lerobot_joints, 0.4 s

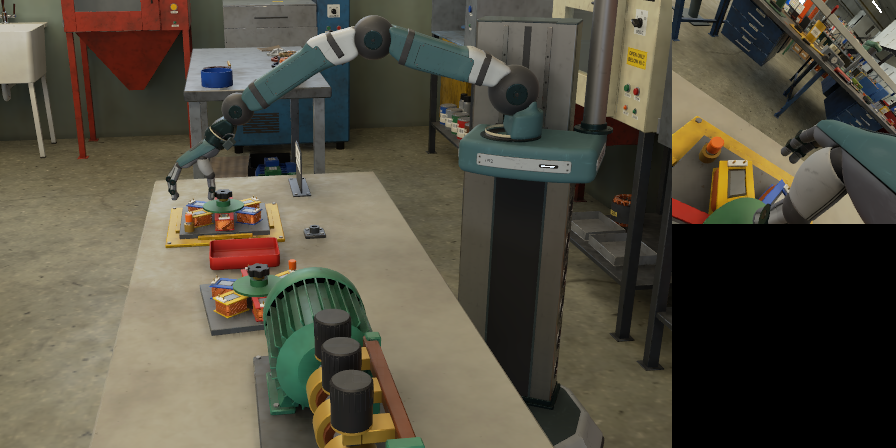R joints 71 64 60 19 0, 320 -705 82, 0 0 -100, 33 -95 0, 72, tips 15 7 125, 21 94 125, 4 94 125. Torso joints 635. Base. Camera 1955 345 681, -87 -36 -33, -38 92 -1
{"j1.pos": 70.9, "j2.pos": 63.5, "j3.pos": 60.0, "j4.pos": 19.5, "j5.pos": 0.0, "grip.pos": 75, "thumb_x.pos": 14.6, "thumb_y.pos": 7.2, "thumb_z.pos": 125.1, "index_x.pos": 21.3, "index_y.pos": 94.0, "index_z.pos": 125.2, "middle_x.pos": 3.6, "middle_y.pos": 94.4, "middle_z.pos": 125.1, "t1.pos": 634.8, "forward.pos": 0.0, "left.pos": 0.0, "turn_left.pos": 0.0}

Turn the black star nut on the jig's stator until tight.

{"j1.pos": 71.4, "j2.pos": 65.2, "j3.pos": 55.6, "j4.pos": 22.2, "j5.pos": 0.0, "grip.pos": 89, "thumb_x.pos": 15.8, "thumb_y.pos": -5.3, "thumb_z.pos": 123.7, "index_x.pos": 21.3, "index_y.pos": 93.9, "index_z.pos": 125.1, "middle_x.pos": 3.7, "middle_y.pos": 94.6, "middle_z.pos": 125.1, "t1.pos": 634.9, "forward.pos": 0.1, "left.pos": 0.0, "turn_left.pos": 0.1}
